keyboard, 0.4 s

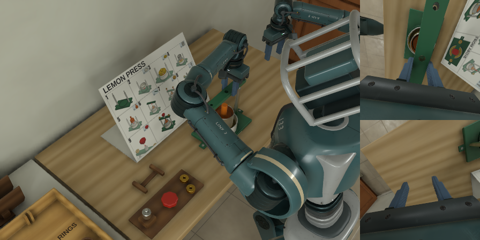R 368 989 1281, 0 100 0, -78 0 -63, 55. L 181 984 1069, 1 100 1, -76 0 65, 31. Base. Camera 2033, 1 73 68, 100 -1 0

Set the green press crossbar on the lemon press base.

L> f26 x31
